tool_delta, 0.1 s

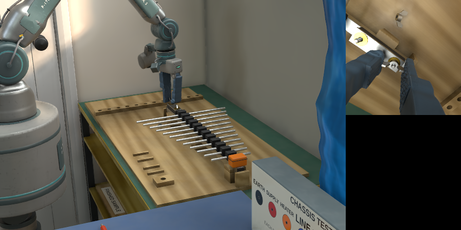R -44 613 1918, 0 100 0, -66 0 75, 30. Base. Camera 707, -2 33 94, 100 5 0

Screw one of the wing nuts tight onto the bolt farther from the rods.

R499500500501500504491 B500500500
